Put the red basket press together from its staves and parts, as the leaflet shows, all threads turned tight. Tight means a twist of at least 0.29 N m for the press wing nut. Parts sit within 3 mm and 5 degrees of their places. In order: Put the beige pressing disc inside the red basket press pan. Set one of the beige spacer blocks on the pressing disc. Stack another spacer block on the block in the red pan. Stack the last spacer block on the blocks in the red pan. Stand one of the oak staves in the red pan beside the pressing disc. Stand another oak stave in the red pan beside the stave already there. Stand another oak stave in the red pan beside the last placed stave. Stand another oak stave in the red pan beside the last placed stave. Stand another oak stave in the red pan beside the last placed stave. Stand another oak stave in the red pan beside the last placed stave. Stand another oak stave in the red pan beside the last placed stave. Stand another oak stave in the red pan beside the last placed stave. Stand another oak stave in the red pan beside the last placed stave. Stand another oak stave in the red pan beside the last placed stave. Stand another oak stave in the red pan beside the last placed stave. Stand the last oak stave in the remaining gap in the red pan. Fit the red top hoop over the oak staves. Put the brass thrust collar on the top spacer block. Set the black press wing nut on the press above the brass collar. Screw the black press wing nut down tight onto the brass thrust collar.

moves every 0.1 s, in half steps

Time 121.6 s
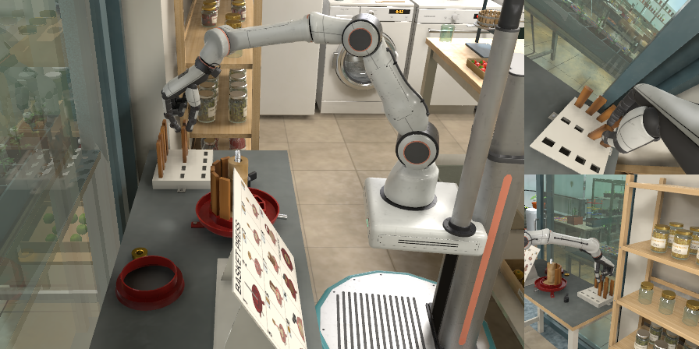C529 R446680641505600500400505496001t521551677i522584679m509562605r486557594l470555585e574597619

R504518501t500506500i500494500
Rt500505500i501493500
R502496500t500502499i500496499
Rt500506497i501493497m500500498r500500498l500500498
Rt501510496i502490496m500499495r500500496l501500496
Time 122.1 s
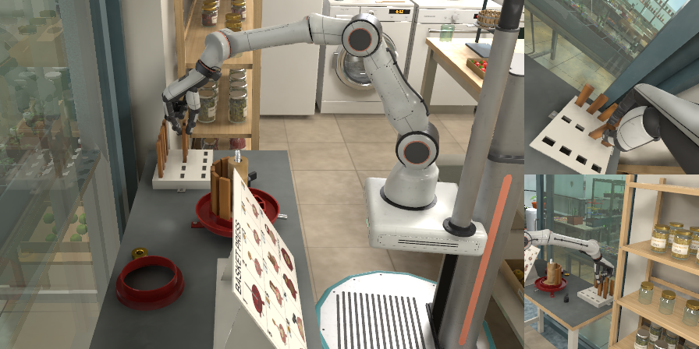C529 R446681641505600500400505496000t521553677i523581678m509562604r486557592l470556583e574597619

R502494500t501512496r500500496
R502474500t501511497m500500495r500500496l501501496
R502452500i501490497m500500495r500500496l501501496
R502434500r500500496
R504432497m500500496r500501496l500501497
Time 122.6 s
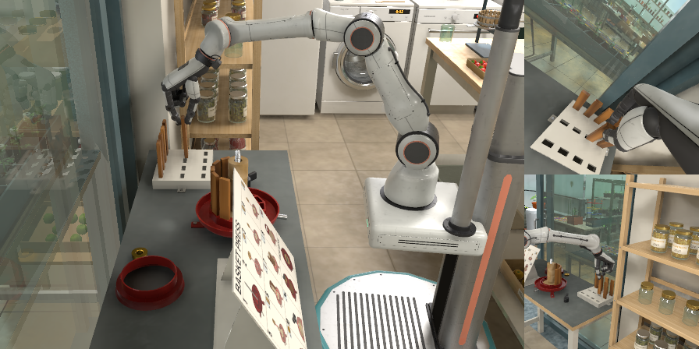C529 R446671641505600500400505496000t521554676i523581679m509562597r486557586l471557577e575597619

R513442490500496500500m500500496r500501496l500501497
R523460478500490500500
R539476462500484500500m500500496r499501497l500501497
R555490445500478500500
R567494431500472500500m500501497r499502498
